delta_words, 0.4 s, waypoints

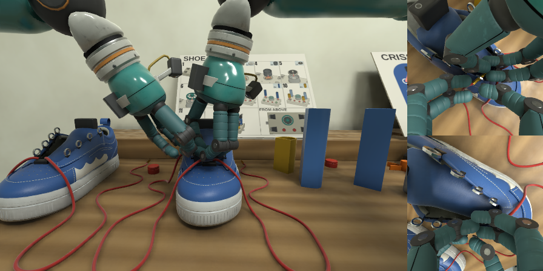R -5 80 284, -23 95 18, 53 28 -80, 0, tips 0 -3 129, 12 3 131, -12 8 130. L -31 79 280, 51 82 25, 54 -8 -84, 8, tips 0 13 129, 12 -13 131, -12 -11 131. Base. Head 0 10. Camera 158, 0 17 98, 100 0 0

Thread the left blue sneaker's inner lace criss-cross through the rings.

R right 4 down 2 near 4 tipnear 5 cw 5 tipright 10t500502499i500496498m500498499 L left 17 up 1 away 4 tipnear 6 cw 10 tipright 4 open 4t500503500i500498500m500497499 B500500500 E501500
